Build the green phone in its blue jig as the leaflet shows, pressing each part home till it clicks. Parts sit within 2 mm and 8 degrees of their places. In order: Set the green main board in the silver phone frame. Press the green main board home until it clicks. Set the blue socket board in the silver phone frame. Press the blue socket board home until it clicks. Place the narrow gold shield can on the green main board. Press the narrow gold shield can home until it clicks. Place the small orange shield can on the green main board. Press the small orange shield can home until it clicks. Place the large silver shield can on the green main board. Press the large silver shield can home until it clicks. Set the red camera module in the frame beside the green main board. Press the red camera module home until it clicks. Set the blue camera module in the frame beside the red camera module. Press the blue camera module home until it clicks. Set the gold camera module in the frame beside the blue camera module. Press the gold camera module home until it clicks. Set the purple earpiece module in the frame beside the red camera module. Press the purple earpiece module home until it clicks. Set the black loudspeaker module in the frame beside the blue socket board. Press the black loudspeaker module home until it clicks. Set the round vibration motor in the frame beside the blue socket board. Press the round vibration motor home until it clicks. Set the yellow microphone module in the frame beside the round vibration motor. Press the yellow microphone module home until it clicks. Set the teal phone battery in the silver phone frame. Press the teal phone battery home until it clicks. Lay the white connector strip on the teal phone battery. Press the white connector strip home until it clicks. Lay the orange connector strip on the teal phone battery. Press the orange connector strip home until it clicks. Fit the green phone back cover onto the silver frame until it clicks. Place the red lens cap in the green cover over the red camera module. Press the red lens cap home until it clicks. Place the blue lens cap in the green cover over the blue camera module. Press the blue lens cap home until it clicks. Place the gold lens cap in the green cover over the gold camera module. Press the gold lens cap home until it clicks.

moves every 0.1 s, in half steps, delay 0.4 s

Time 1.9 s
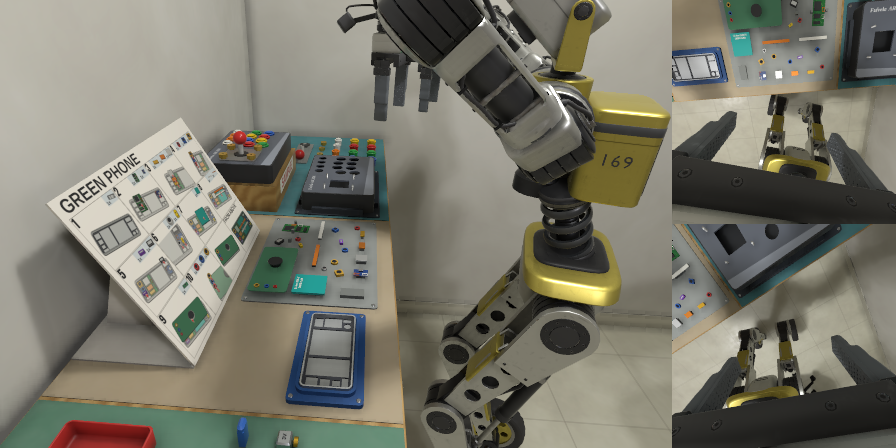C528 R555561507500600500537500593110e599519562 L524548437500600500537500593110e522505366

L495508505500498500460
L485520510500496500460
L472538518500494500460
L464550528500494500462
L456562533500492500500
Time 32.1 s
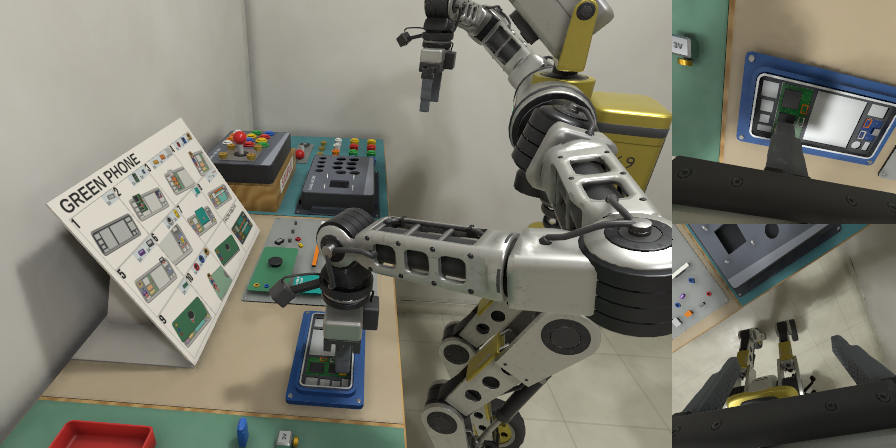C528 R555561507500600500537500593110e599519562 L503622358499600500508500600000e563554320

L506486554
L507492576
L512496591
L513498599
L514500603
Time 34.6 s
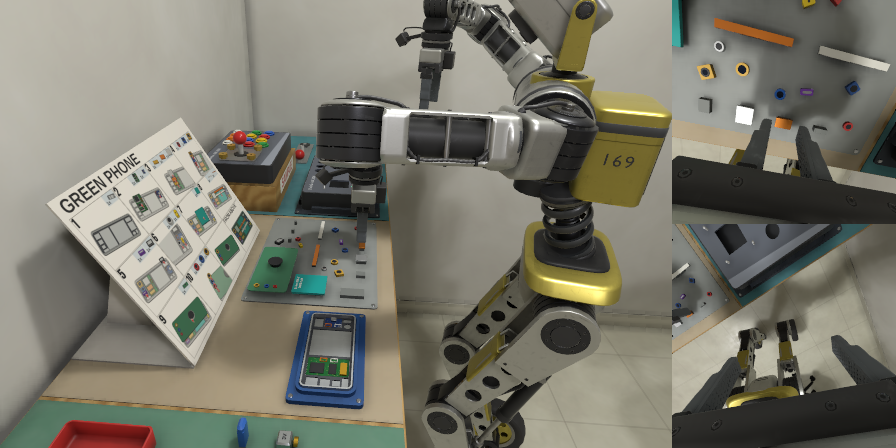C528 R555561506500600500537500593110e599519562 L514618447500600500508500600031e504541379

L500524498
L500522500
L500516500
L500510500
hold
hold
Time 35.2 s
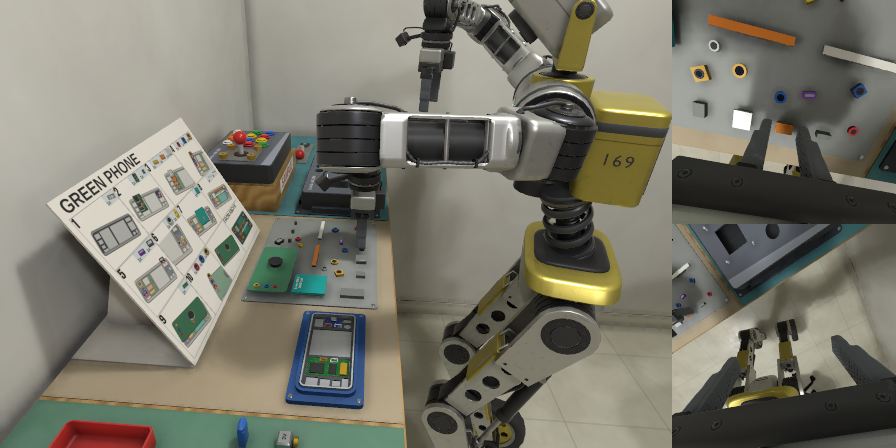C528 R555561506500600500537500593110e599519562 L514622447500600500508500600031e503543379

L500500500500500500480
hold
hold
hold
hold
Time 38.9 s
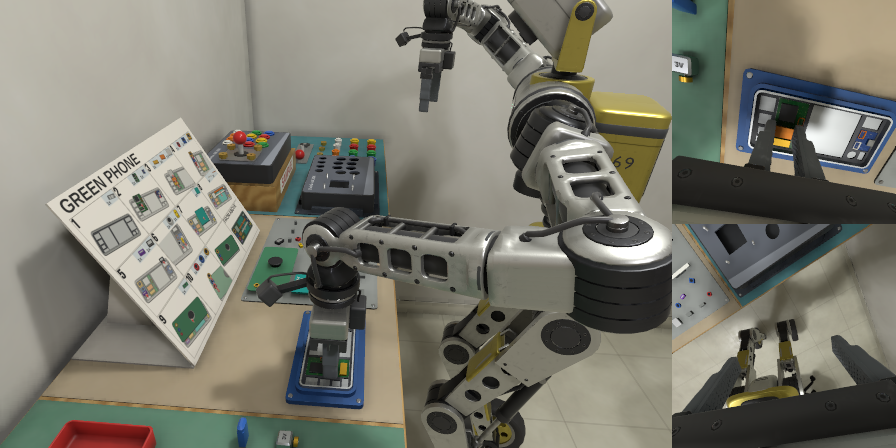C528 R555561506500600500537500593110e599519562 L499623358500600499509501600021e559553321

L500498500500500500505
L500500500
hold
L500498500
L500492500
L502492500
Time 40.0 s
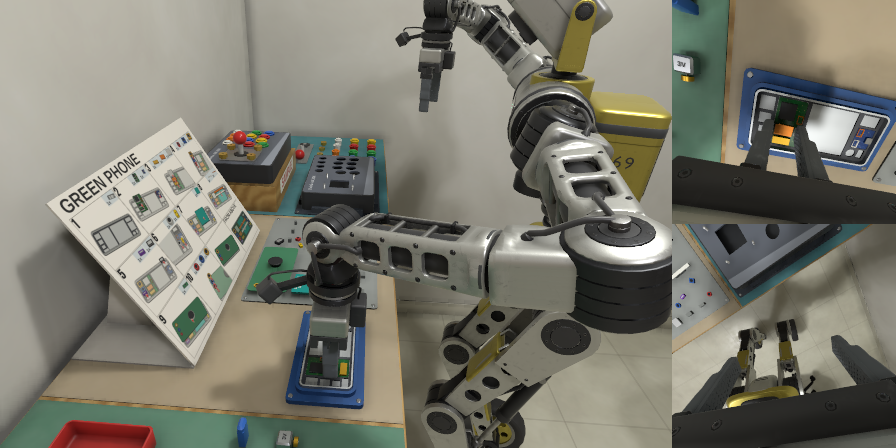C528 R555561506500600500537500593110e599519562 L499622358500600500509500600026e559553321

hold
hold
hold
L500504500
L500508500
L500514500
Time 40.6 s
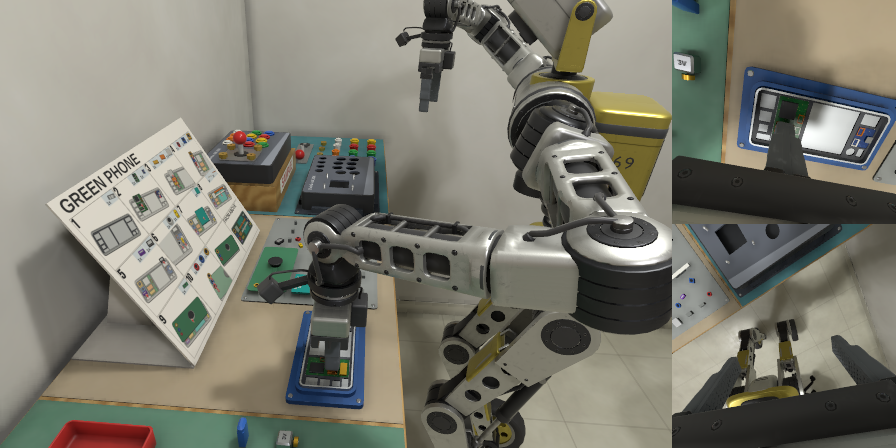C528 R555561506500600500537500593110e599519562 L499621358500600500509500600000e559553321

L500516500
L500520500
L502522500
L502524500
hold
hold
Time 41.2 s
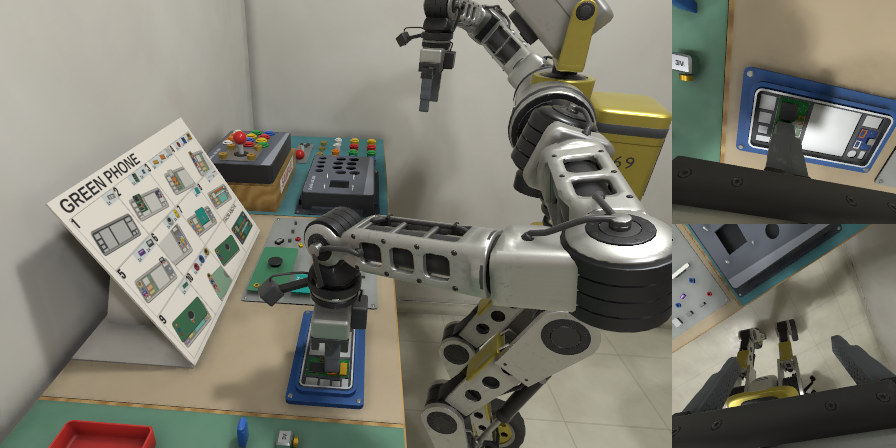C528 R555561506500600500537500593110e599519562 L499622358499600499509501600000e559553321

L502504500
L502486502502500498531
L504476512
L504476528
L508486551
L513494573
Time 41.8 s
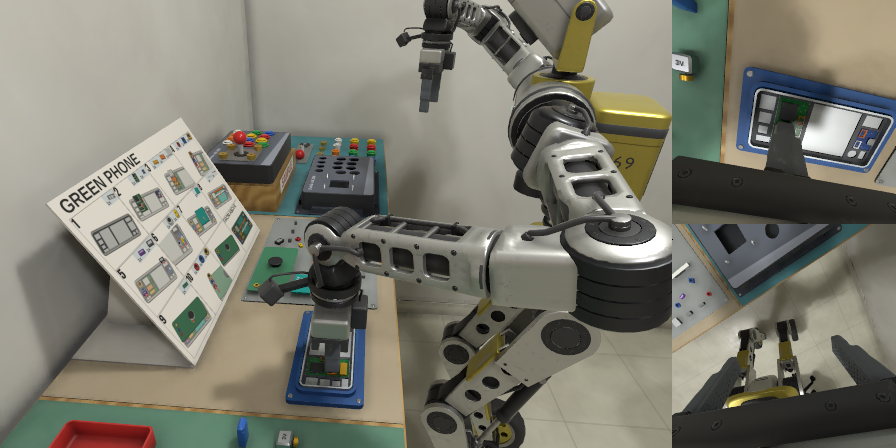C528 R555561506500600500537500593110e599519562 L499622358500600499509501600000e559553321

L517496588
L519498596
L519500600
L519500602
Re500500500 L519500602502498500500e416474549
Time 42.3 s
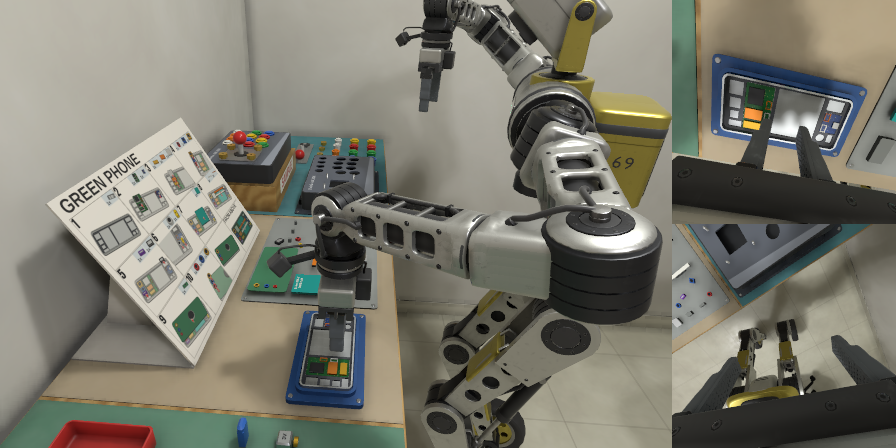C528 R555561506500600500537500593110e599519562 L502618371500600500509500600031e555552322

L519500602e416470557
L517500601e415474569
L519502600e417476581
L519500600e424482588
L519500598e433486591
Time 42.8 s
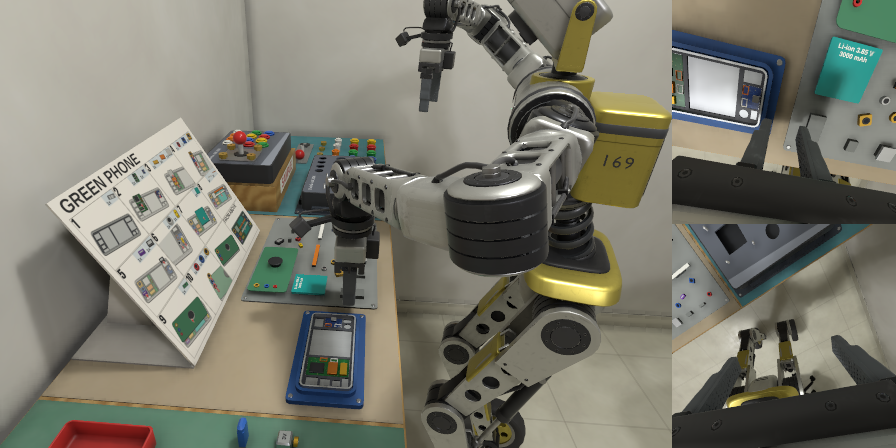C528 R555561506500600500537500593110e599519562 L507618397500600500508500600031e535547331

L517500588
L515498575
L510500553
L507500533
L502500516
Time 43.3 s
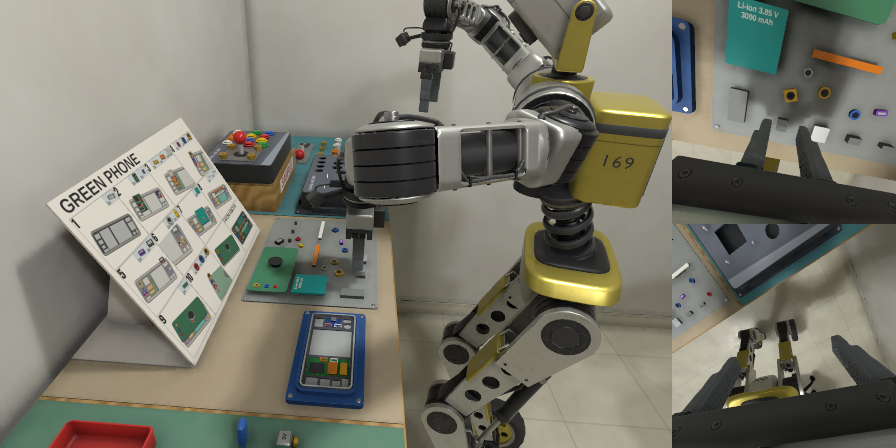C528 R555561506500600500537500593110e599519562 L512618424500600500508500600031e514541353

hold
hold
hold
L500510500
L500522500
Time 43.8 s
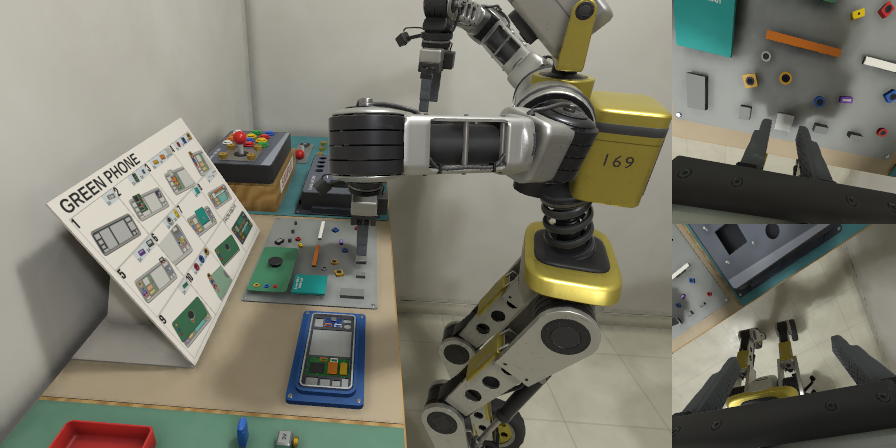C528 R555561506500600500537500593110e599519562 L514618434500600500508500600031e508541366

L500526500
L500522500
L500514500
L500510500
hold
hold
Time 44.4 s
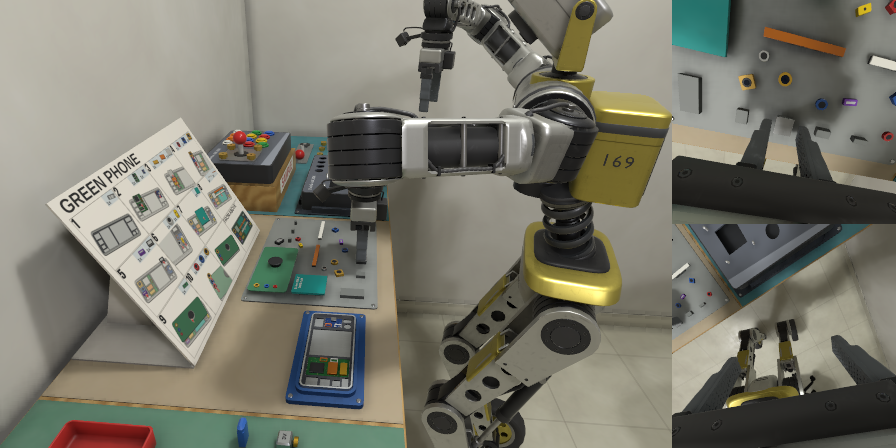C528 R555561506500600500537500593110e599519562 L514621434500600500508500600031e507542366

L500500500500500500480
hold
hold
hold
hold
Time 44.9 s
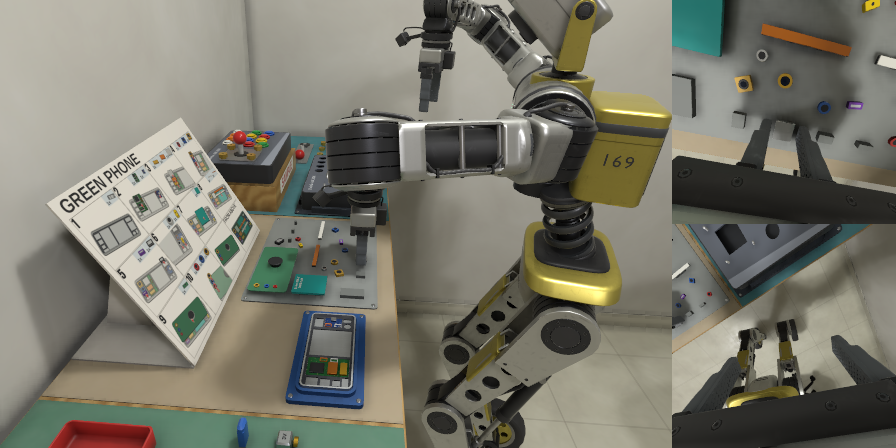C528 R555561506500600500537500593110e599519562 L514624434500600500508500600031e507544367

hold
L500486498
L499476496
L496474488
L494482475
L486488449e526490445
L481494428e539494425
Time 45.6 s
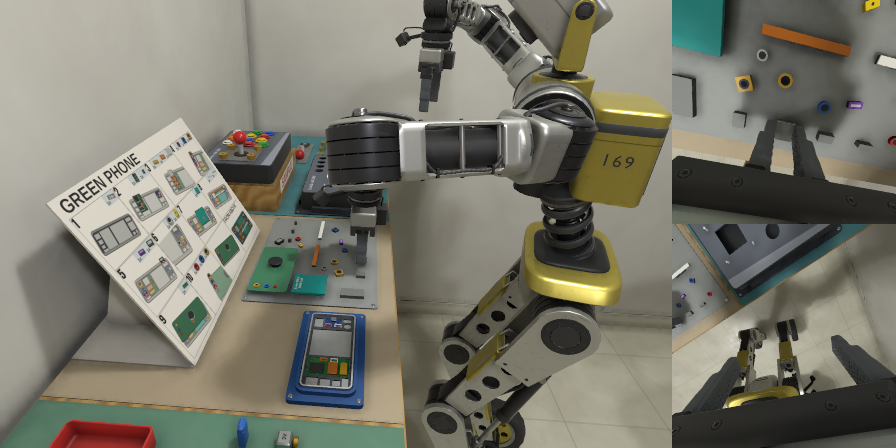C528 R555561506500600500537500593110e599519562 L514623434500600500508500600021e507543366

L477496413e552502415
L473500403
L473500399
L473500399
L473500401
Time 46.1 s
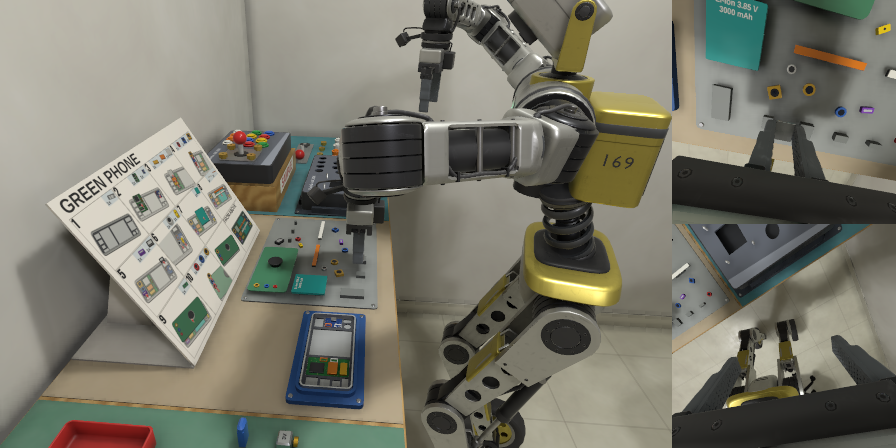C528 R555561506500600500537500593110e599519562 L511618424500600501508499600021e513541355

L473502399
L473500399
L473500399
L473500401
L473502403
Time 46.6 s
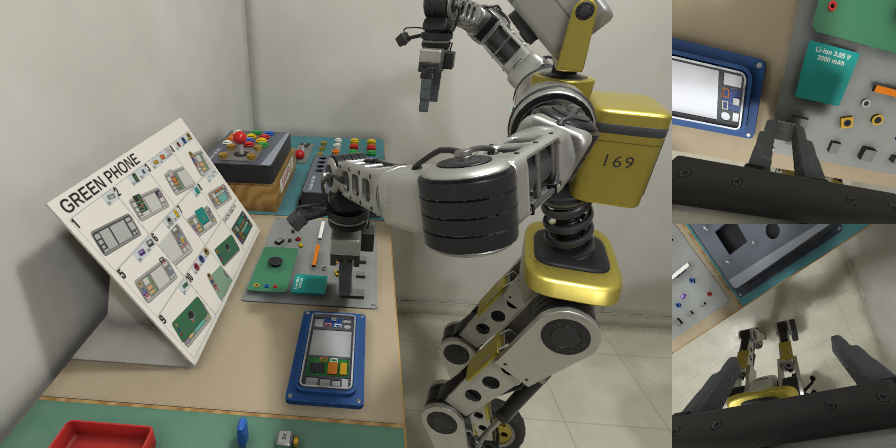C528 R555561506500600500537500593110e599519562 L504618398500600501508499600021e532546334

L477504413
L481506426e531514491
L486510448e517512495
L489512467
L494514485
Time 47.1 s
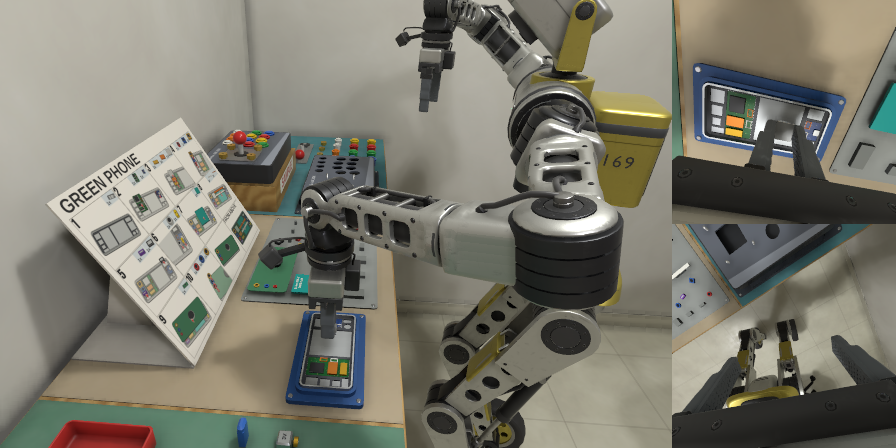C528 R555561506500600500537500593110e599519562 L497618371500600501508499600021e550550324

L499516494
L500512500
L500506502
L500502502
hold
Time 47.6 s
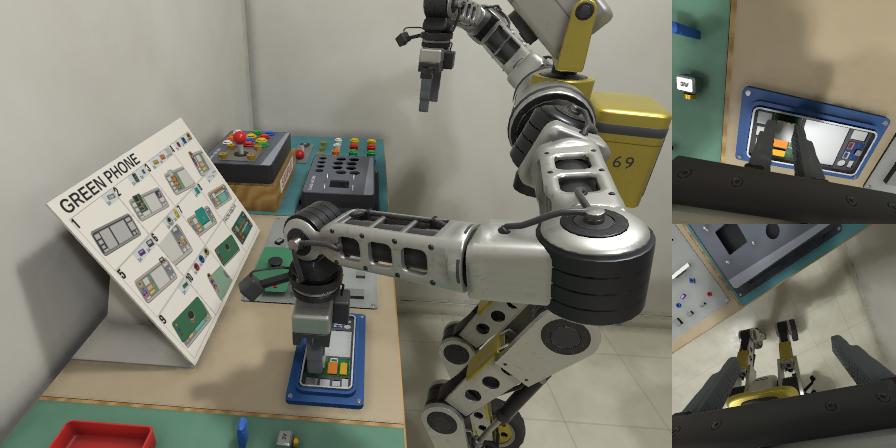C528 R555561506500600500537500593110e599519562 L493621359500600500508500600021e554552322

hold
L500500500500500500510
L500500500500500500505
hold
hold
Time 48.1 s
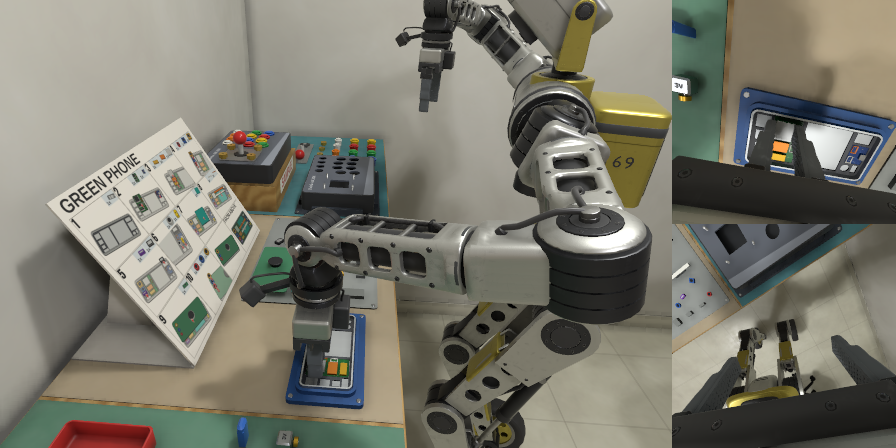C528 R555561506500600500537500593110e599519562 L493623359500600500508500600021e554552322

L500498500
L500492500
L500490500
hold
hold
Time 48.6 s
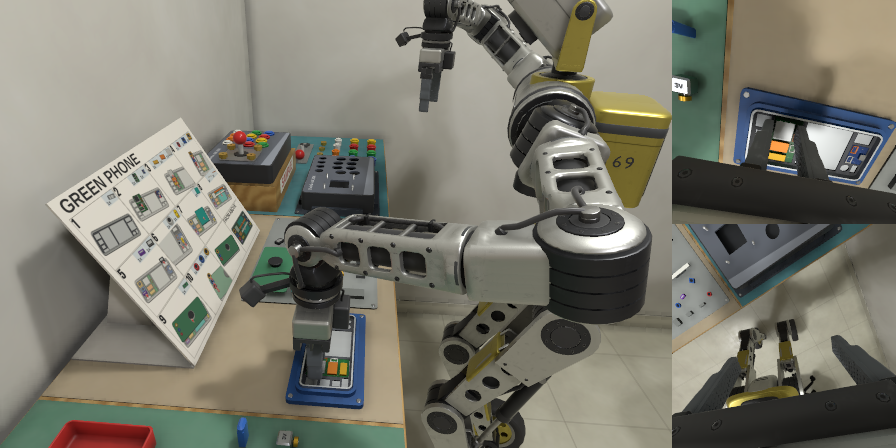C528 R555561506500600500537500593110e599519562 L493623359500600500508500600026e554552322

L500500500500500500474
hold
hold
hold
hold
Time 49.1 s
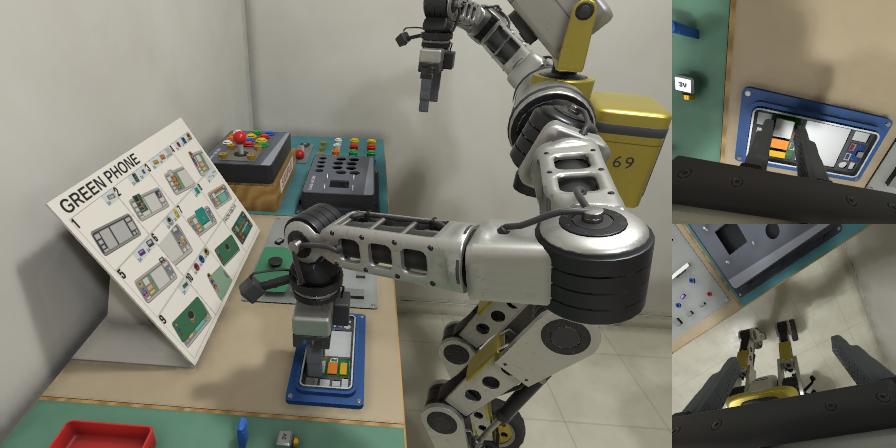C528 R555561506500600500537500593110e599519562 L493621359500600500508500600026e554552322

L500506500
L500510500
L500514500
L502516500
L502520500
L502522500
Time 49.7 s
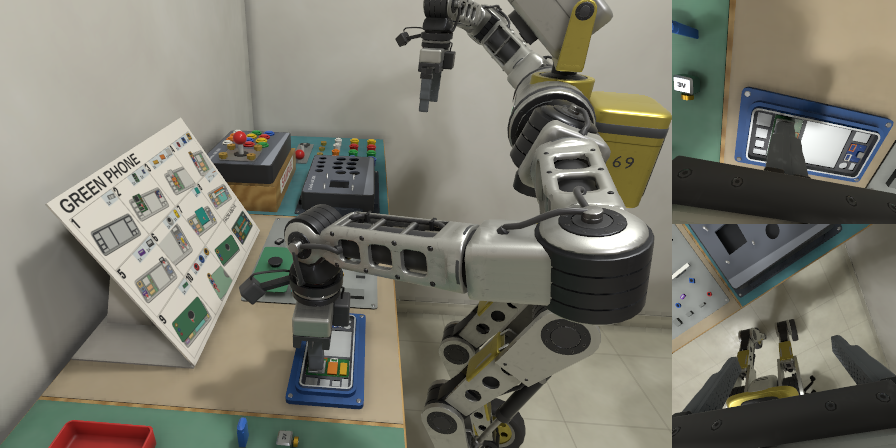C528 R555561506500600500537500593110e599519562 L493622359500600500508500600000e554552322

L502524500
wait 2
L502504500
L500486502500498500519
L498478514500490500500
L497478531500482500500
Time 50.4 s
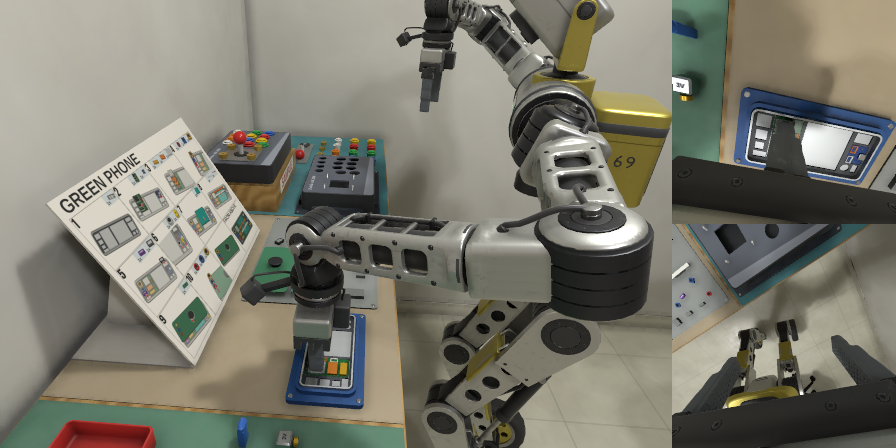C528 R555561507500600500537500593110e599519562 L493622359499600500508500600000e554552322

L493486558500476500500
L488494581500470500500
L485498599500466500500
L484498610502464500500
L485500614502466500500e414472558
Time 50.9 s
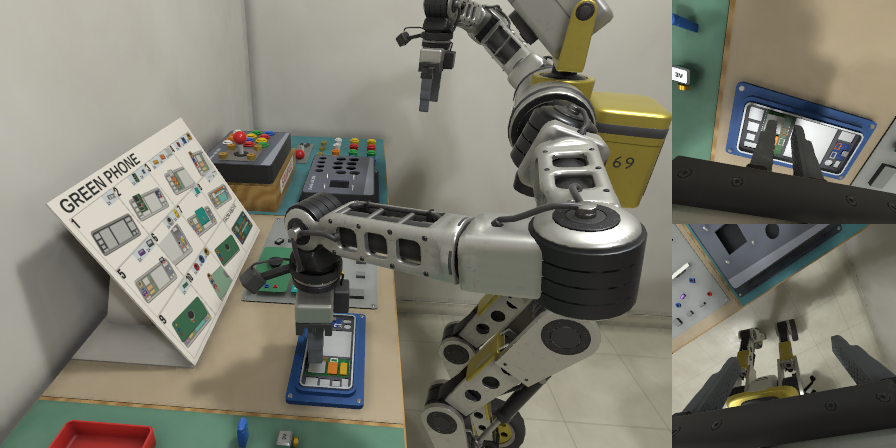C528 R555561506500600500537500593110e599519562 L493619363500600500499500600019e552552323

L483500614500466500500e411470568
L483500614500464500500e418472573
L485500614502464500500e425480580
L483500614502466502500e431484589
L483500614500466502500
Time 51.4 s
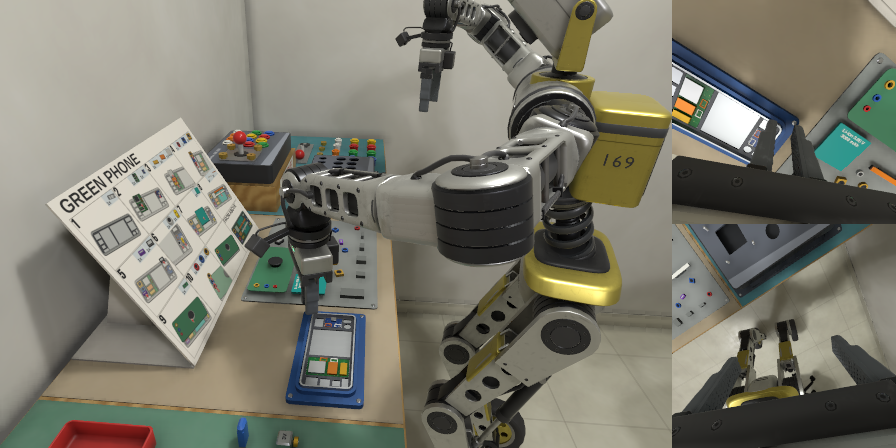C528 R555561506500600500537500593110e599519562 L489618391500600500469500595019e533546333

L485500614500466500500
L484500612502464500500
L483500612502464500500
L484500612500466500500e469502606
L487500599500468502500e480500594
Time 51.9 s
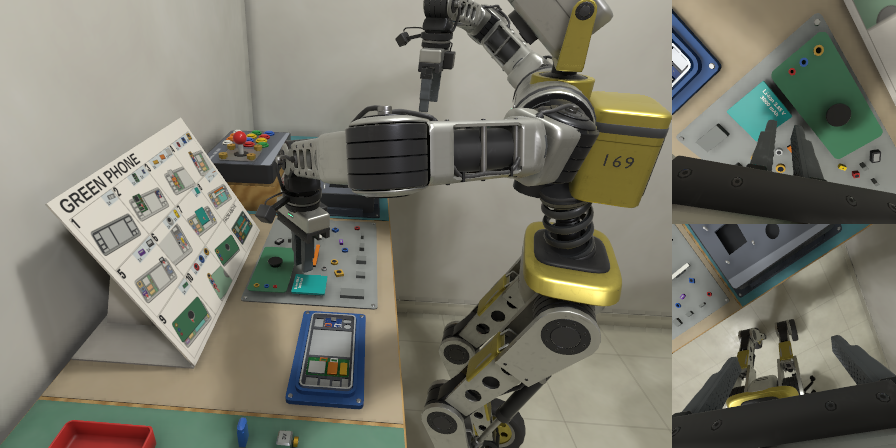C528 R555561506500600500537500593110e599519562 L484618421500600499441500580019e513540356

L488500583500472502500e489502576
L491502558502478500500e494506555
L494502537502486500500
L497502519
L499500506500498502500
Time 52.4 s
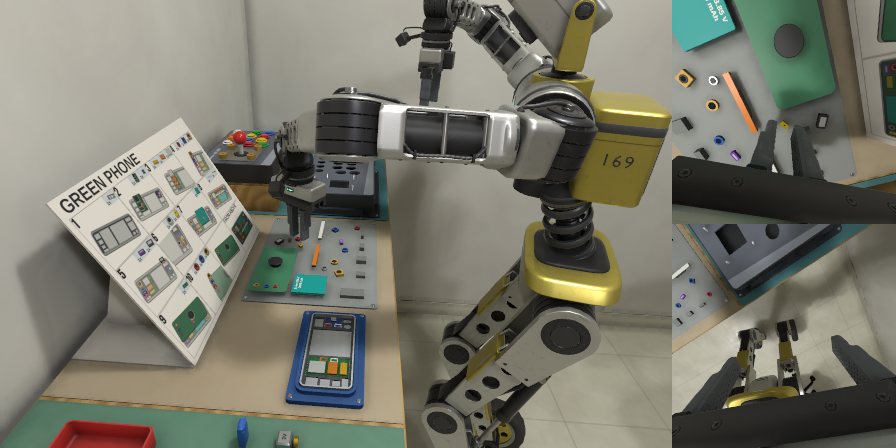C528 R555561506500600500537500593110e599519562 L480618449500600499419500558019e503541382

hold
L500500498500500500500
L500502498
L500512500
L502522500
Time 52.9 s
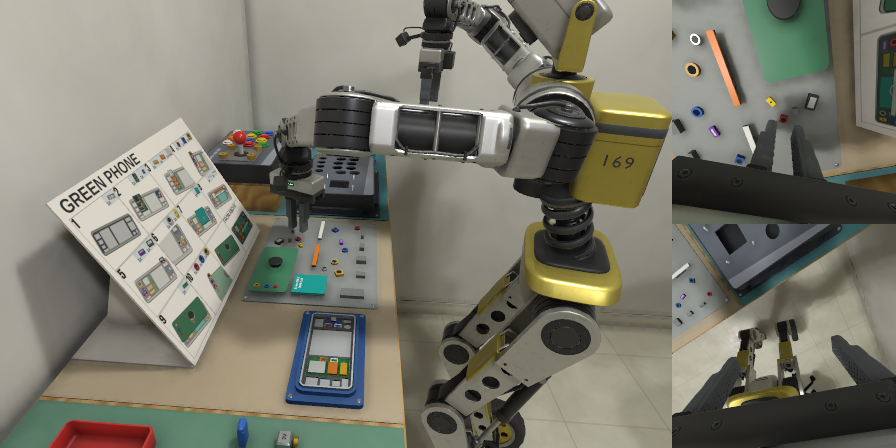C528 R555561506500600500537500593110e599519562 L479619456500600500414500551019e502542391

L504526499
L502522500
L500516500
L500510500
L500506500
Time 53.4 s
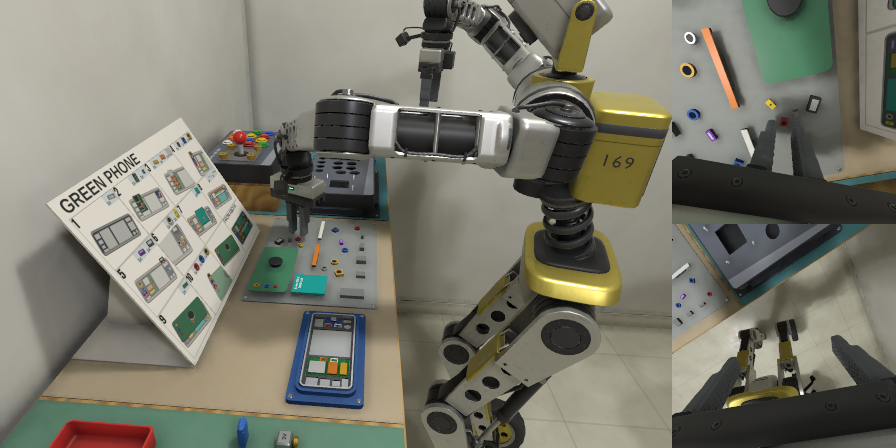C528 R555561506500600500537500593110e599519562 L479622456500600500414500551019e502543392

L500502500
hold
L500500500500500500481
hold
hold
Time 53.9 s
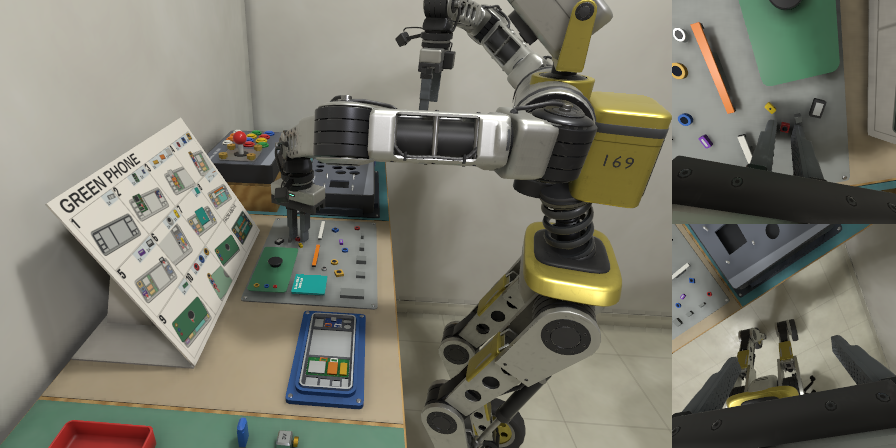C528 R555561506500600500537500593110e599519562 L480625456500600500414500551019e502545392

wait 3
L500488500
L502474498500502500500
L504468487500508500500
L506470471500516500500
L510478446500524500500
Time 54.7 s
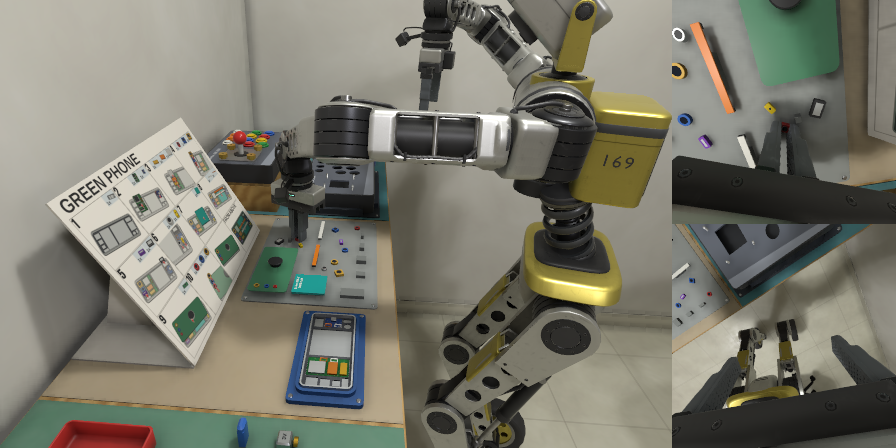C528 R555561506500600500537500593110e599519562 L480625456500600500414500551009e502545392

L515488423500528500500e511484426
L520496406500530500500e519486410
L523498395500530498500e527494401
L522500391500530498500e535500400
L522500391498530500500e542500405
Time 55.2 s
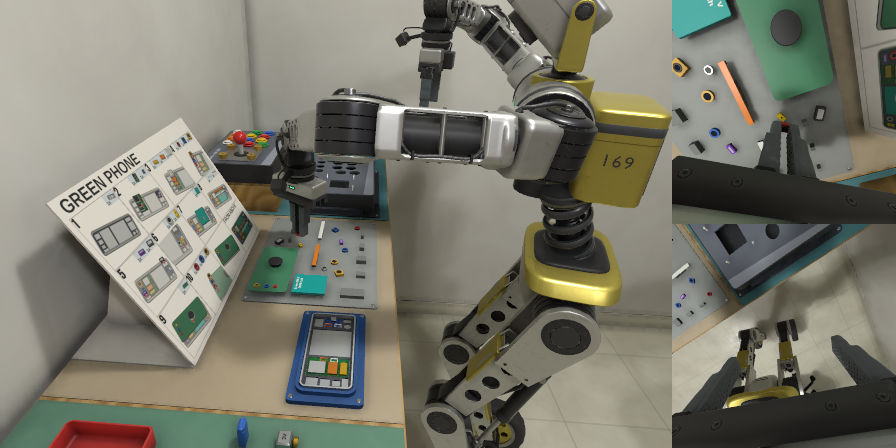C528 R555561506500600500537500593110e599519562 L481618448500600500421500562009e503542384

L522500391498532500500
L522500391500532500500
L522502391500530498500
L522500393498530498500
L522500391498530500500
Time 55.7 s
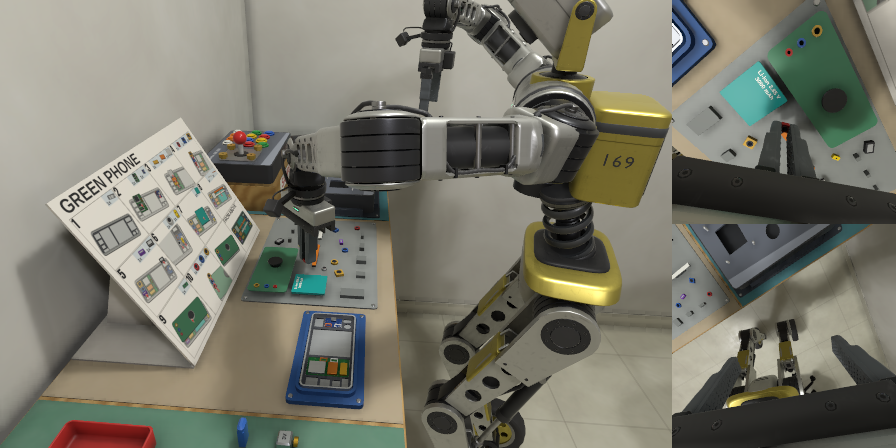C528 R555561506500600500537500593110e599519562 L487617420499600500442500581009e511540359

L522500391500530500500
L522500391500530500500
L522500391498532500500
L522502391498532500500
L522502393498530500500e591536470
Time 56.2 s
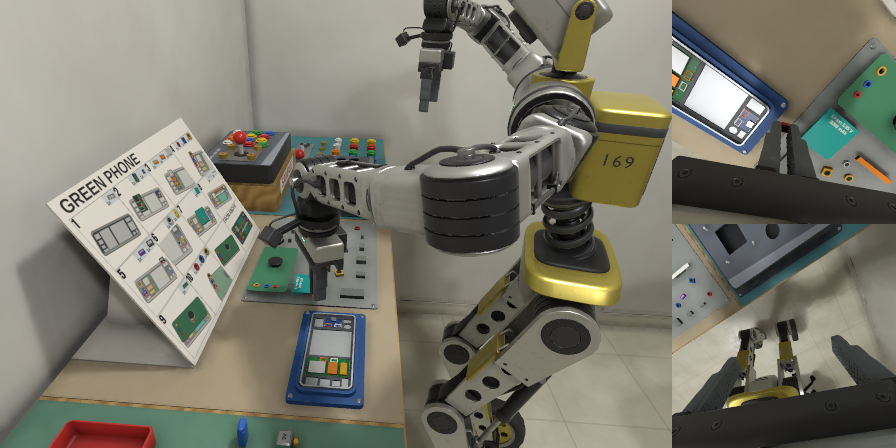C528 R555561506500600500537500593110e599519562 L493618391500600500467500594009e530545335

L520504406498528500500
L517506423500526500500
L512510444498522498500
L506512463498514498500
L504514483
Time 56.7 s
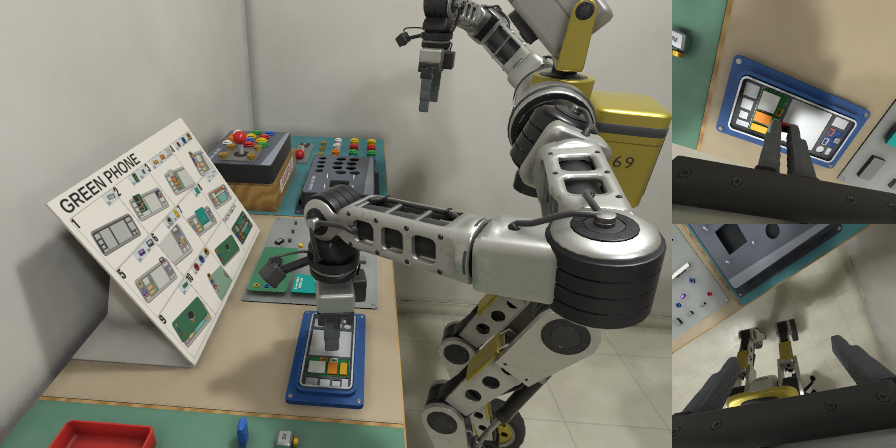C528 R555561506500600500537500593110e599519562 L499618363500600500494500600009e556553322

L501514494500502500500
L500510500
hold
L500502500
hold
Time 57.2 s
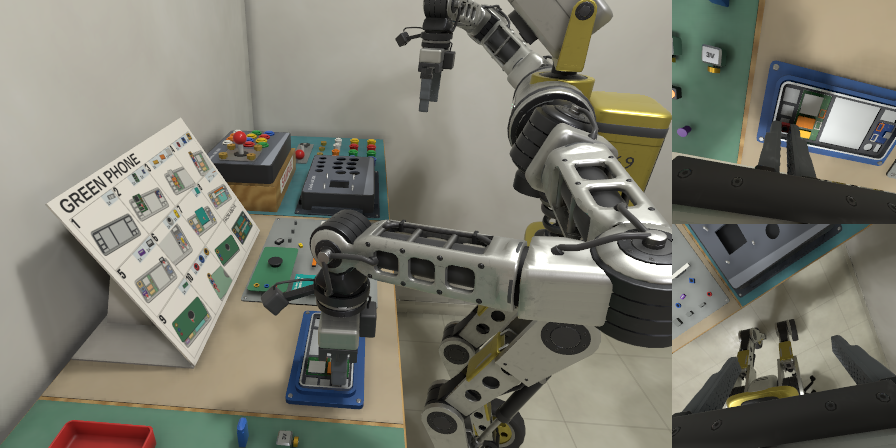C528 R555561506500600500537500593110e599519562 L502621352500600500507500600009e565556320

hold
hold
hold
L500500500500500500510
L500500500500500500506
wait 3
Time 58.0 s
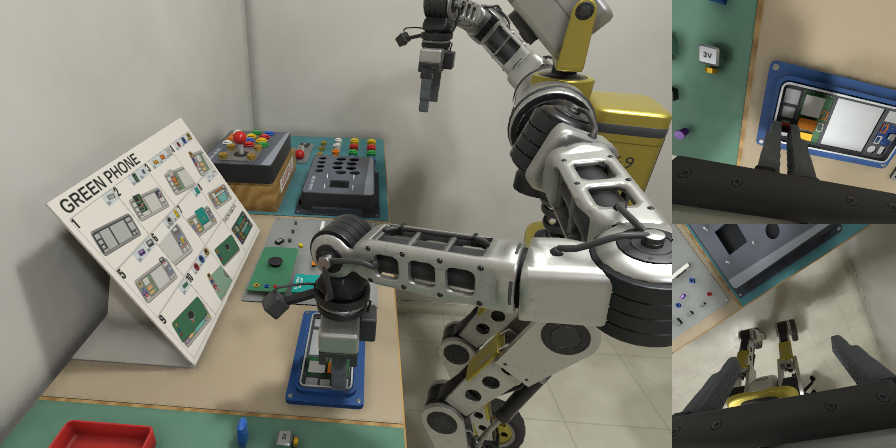C528 R555561506500600500537500593110e599519562 L502622352500600500507500600009e565556320

L500496500
L496494503
L492496503
L492498503
hold
hold
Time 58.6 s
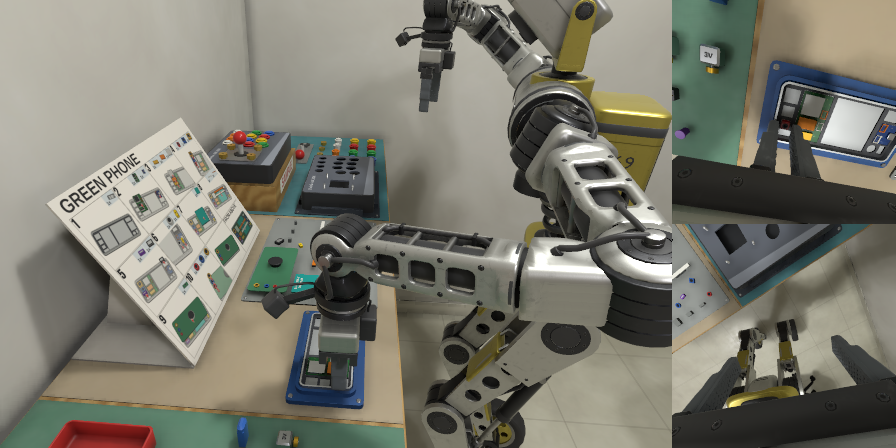C528 R555561506500600500537500593110e599519562 L502621352500600500507500600015e565556320

L500500500500500500485
hold
hold
hold
hold
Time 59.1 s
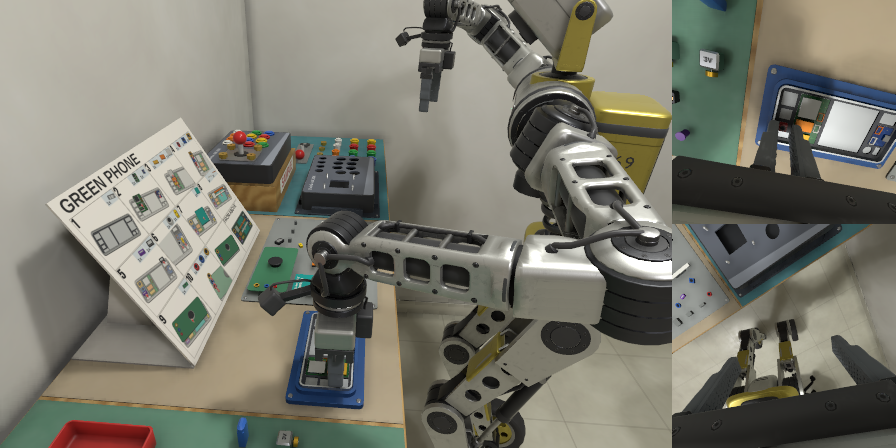C528 R555561506500600500537500593110e599519562 L501621352500600500507500600012e564555320

L500504500
L500510500
L500514500
L500516500
L500520498
L500522498
L500524498
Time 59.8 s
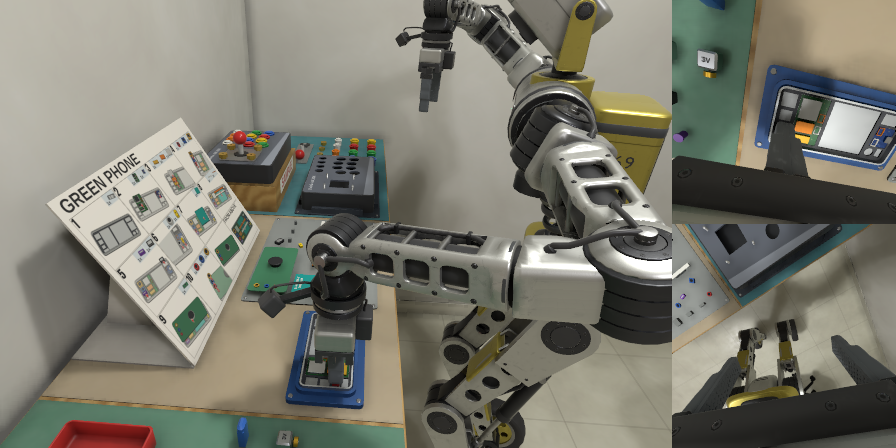C528 R555561506500600500537500593110e599519562 L501622352500600500507500600000e564555320

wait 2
L500504498e506508499
L500486500502500500522e510508499
L500480512500504500500e500504500
L503482530500510500500
L500490555500514500500
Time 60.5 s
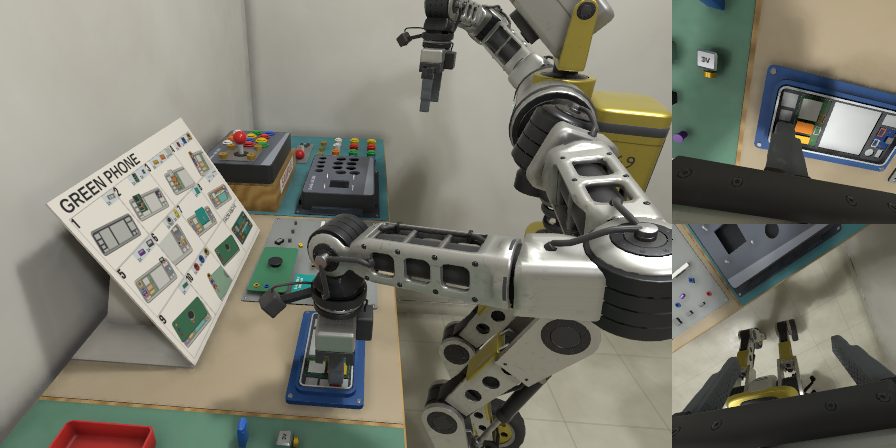C528 R556561507500600500537500593110e599519562 L500622352500600499508501600000e564555320

L498494577500516500500
L498498593500516500500
L499500603500516500500
L500500607502518500500
L500500607502518500500
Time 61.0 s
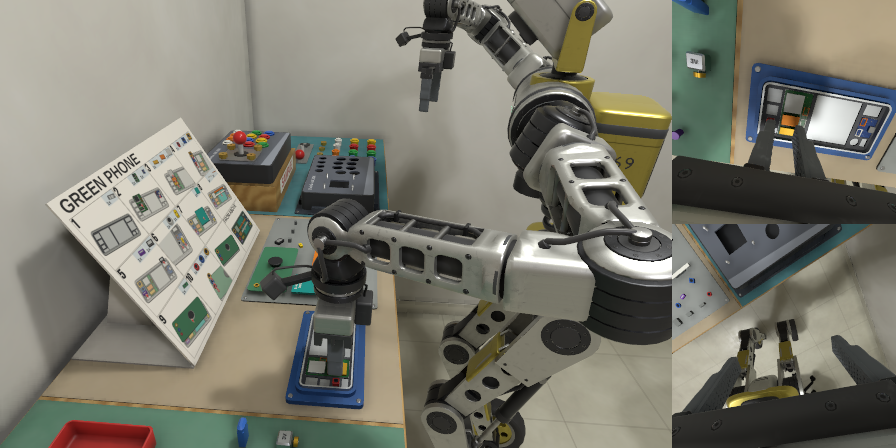C528 R555561506500600500537500593110e599519562 L500619358500600500514500599022e561555321

L500500607500516500500e411468552
L500500607500516500500e408466562
L498498607502518500500e413468570
L500500607502518500500e419474579
L500500607502518500500e424480588
